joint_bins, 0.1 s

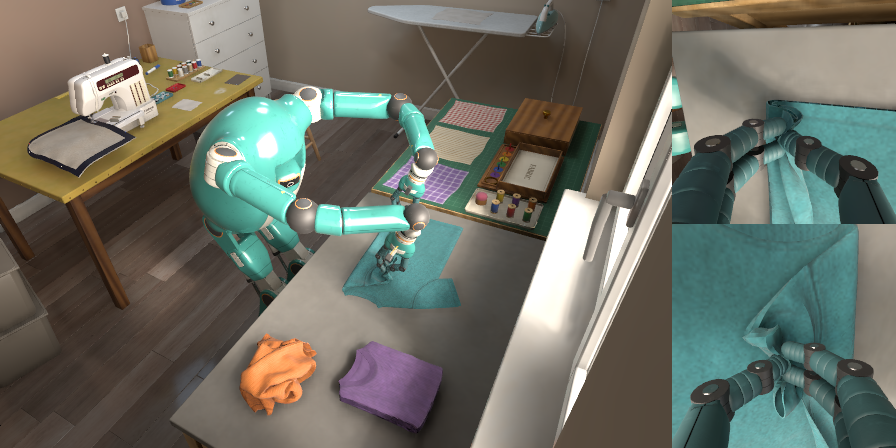R joints 105 38 -72 52 -81 102 39, 576 -137 40, -34 0 -94, -94 1 34, 0, tips 0 -5 143, 12 6 145, -12 6 145. L joints 103 53 -77 86 -75 94 54, 490 150 38, -33 0 -94, 94 0 -33, 0, tips 0 6 143, 12 -6 145, -12 -6 145. Torso joints 392. Base. Camera 1019 -1112 1066, -42 66 -62, 86 50 -5

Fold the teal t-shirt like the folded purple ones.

129 127 128 125 128 128 126 0 128 119 132 128 136 131 128 136 131 128 128 128 127 128 129 127 0 128 138 132 128 120 130 128 119 130 128 128 128 128
